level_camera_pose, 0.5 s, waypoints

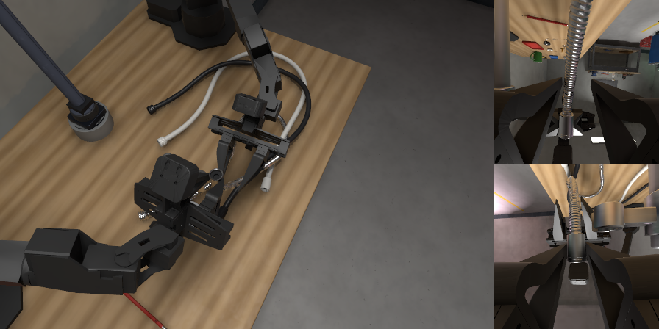R -47 514 257, 44 42 79, -88 2 48, 21. L -22 578 285, -36 33 -87, 92 0 -38, 34. Camera 781, 1 87 49, 100 -1 0
R488628314544542579412502548021 L494645321464533413592500462034

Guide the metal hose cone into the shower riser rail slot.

R487627313546540579413506548011 L493646318464533413592498461034
